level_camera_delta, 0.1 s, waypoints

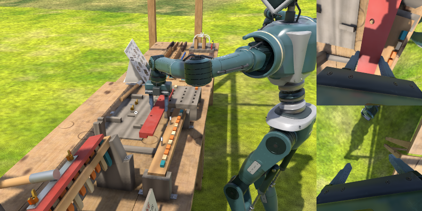R 623 437 1658, 1 100 0, -99 1 -13, 110. L -12 550 1144, 0 100 1, 97 0 -23, 54. Base. Camera 703, -1 43 90, 100 3 0

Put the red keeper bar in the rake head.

R500500500500499500500 L511490463500499500491 B500500500
